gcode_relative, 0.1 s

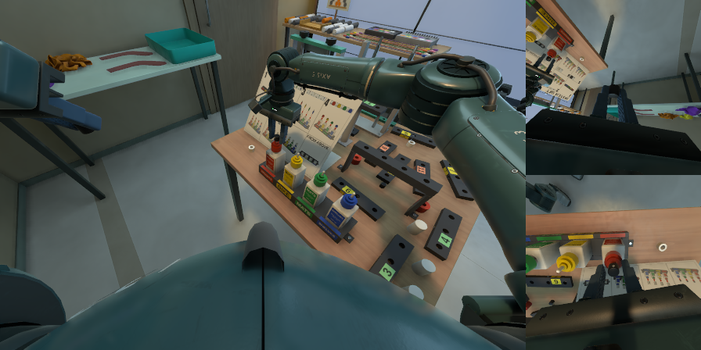R 571 -45 181, 0 1 -100, 63 77 1, 30. L 331 259 398, 60 1 -80, -1 100 1, 17. Base. Head 0 50. Camera 106 0 547, 64 0 -77, 0 -100 0

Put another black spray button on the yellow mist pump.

T1 G91 G1 X-0.5 Y0.1 Z6.6 A0.0 B0.0 C0.0 S30.4
T2 G91 G1 X0.0 Y0.0 Z0.0 A0.0 B0.0 C0.0 S0.0
